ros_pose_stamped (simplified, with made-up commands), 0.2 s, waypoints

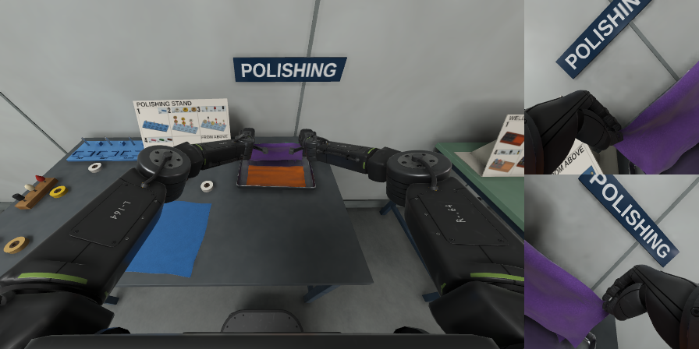R 771 -179 135, 50 -1 -87, 87 -3 50, 0, tips 12 34 103, 18 44 105, 3 45 105, -10 39 102, -23 42 92. L 777 46 137, 50 -2 -87, -87 3 -50, 0, tips 12 -26 105, 17 -38 104, 4 -37 105, -10 -38 102, -23 -40 92. Base. Head 0 48. Camera 136 -1 629, 67 0 -75, 0 -100 0
right_pose: {position: {x: 0.7712, y: -0.1788, z: 0.1353}, orientation: {x: 0.695, y: 0.672, z: 0.179, w: 0.184}}
right_gripper: {position: 0.0000}
right_thumb: {thumb_x: 0.0122, thumb_y: 0.0340, thumb_z: 0.1035}
right_index: {index_x: 0.0183, index_y: 0.0441, index_z: 0.1054}
right_middle: {middle_x: 0.0032, middle_y: 0.0449, middle_z: 0.1045}
right_ring: {ring_x: -0.0104, ring_y: 0.0389, ring_z: 0.1021}
right_little: {little_x: -0.0232, little_y: 0.0415, little_z: 0.0922}
left_pose: {position: {x: 0.7773, y: 0.0457, z: 0.1366}, orientation: {x: -0.672, y: 0.694, z: -0.186, w: 0.180}}
left_gripper: {position: 0.0000}
left_thumb: {thumb_x: 0.0121, thumb_y: -0.0258, thumb_z: 0.1047}
left_index: {index_x: 0.0166, index_y: -0.0382, index_z: 0.1041}
left_middle: {middle_x: 0.0036, middle_y: -0.0373, middle_z: 0.1049}
left_ring: {ring_x: -0.0103, ring_y: -0.0384, ring_z: 0.1023}
left_little: {little_x: -0.0235, little_y: -0.0397, little_z: 0.0921}
base: {forward: 0.0000, left: 0.0000, turn_left: 0.000}
head: {pan: -0.001, tilt: 0.838}

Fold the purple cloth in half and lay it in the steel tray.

right_pose: {position: {x: 0.7497, y: -0.1773, z: 0.1143}, orientation: {x: 0.695, y: 0.671, z: 0.180, w: 0.184}}
right_gripper: {position: 0.0004}
right_thumb: {thumb_x: 0.0136, thumb_y: 0.0426, thumb_z: 0.1004}
right_index: {index_x: 0.0168, index_y: 0.0377, index_z: 0.1032}
right_middle: {middle_x: 0.0034, middle_y: 0.0432, middle_z: 0.1036}
right_ring: {ring_x: -0.0104, ring_y: 0.0393, ring_z: 0.1021}
right_little: {little_x: -0.0233, little_y: 0.0422, little_z: 0.0922}
left_pose: {position: {x: 0.7563, y: 0.0466, z: 0.1141}, orientation: {x: -0.671, y: 0.695, z: -0.186, w: 0.180}}
left_gripper: {position: 0.0003}
left_thumb: {thumb_x: 0.0134, thumb_y: -0.0407, thumb_z: 0.1000}
left_index: {index_x: 0.0164, index_y: -0.0326, index_z: 0.1018}
left_middle: {middle_x: 0.0033, middle_y: -0.0350, middle_z: 0.1036}
left_ring: {ring_x: -0.0103, ring_y: -0.0388, ring_z: 0.1023}
left_little: {little_x: -0.0233, little_y: -0.0404, little_z: 0.0921}
base: {forward: 0.0001, left: 0.0000, turn_left: 0.000}
